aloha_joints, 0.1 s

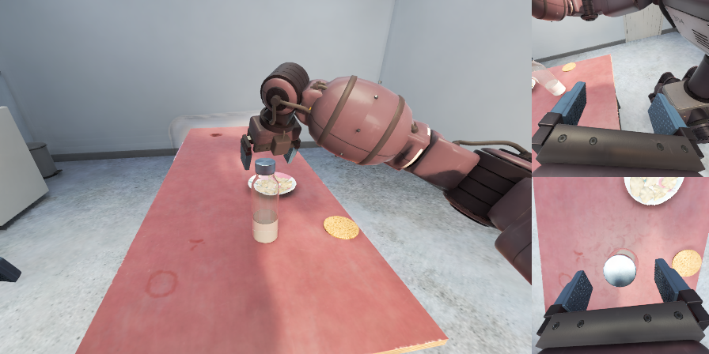R joints 111 53 -47 94 -116 93 46, 838 -94 239, 43 11 -89, 23 -97 -1, 94. L joints 39 51 28 138 126 -79 124, 492 218 249, -9 -96 -26, -93 17 -34, 94. Torso joints 68. Camera 355 -15 438, 88 -14 -45, -16 -99 0
[0.683, 0.891, 0.486, 2.414, 2.206, -1.374, 2.167, 1.00, 1.942, 0.923, -0.823, 1.632, -2.024, 1.615, 0.796, 1.00, 0.068]

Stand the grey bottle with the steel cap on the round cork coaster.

[0.682, 0.891, 0.487, 2.414, 2.206, -1.374, 2.166, 1.00, 1.921, 0.905, -0.840, 1.598, -2.053, 1.574, 0.778, 1.00, 0.068]
